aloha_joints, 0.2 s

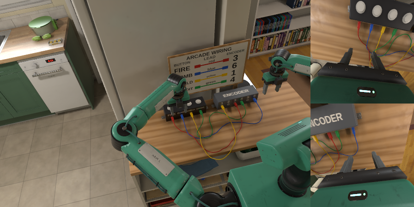R joints 110 47 -104 92 -76 89 -136, 629 -286 168, 0 1 -100, 0 -100 -1, 60. L joints 112 40 -107 92 -74 87 -130, 629 222 167, 0 0 -100, 0 -100 0, 60. Torso joints 619. Base. Camera -211 376 1130, 70 -3 -72, -18 -98 -13
[1.951, 0.695, -1.866, 1.612, -1.290, 1.513, -2.273, 0.54, 1.924, 0.817, -1.822, 1.608, -1.330, 1.562, -2.380, 0.54, 0.619, 0.000, 0.000, 0.000]

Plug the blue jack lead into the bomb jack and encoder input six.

done
